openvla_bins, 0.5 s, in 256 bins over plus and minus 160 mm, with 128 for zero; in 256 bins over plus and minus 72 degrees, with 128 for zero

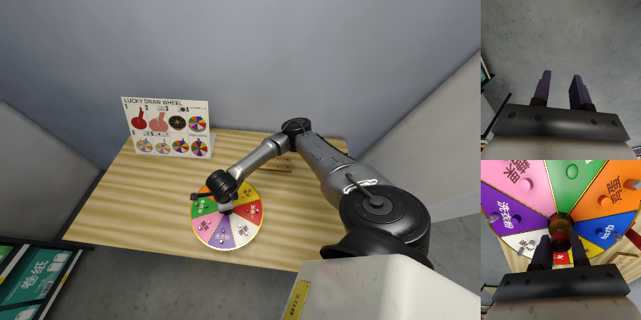R -57 171 626, -1 55 84, -25 -81 53, 31. L -351 496 331, 0 55 83, 100 6 -3, 34. Base. Head -56 57. Camera 736, 0 -55 -83

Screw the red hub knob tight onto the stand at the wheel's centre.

128 133 136 128 128 128 0 128 128 128 128 128 128 92 128 128 128 128 128
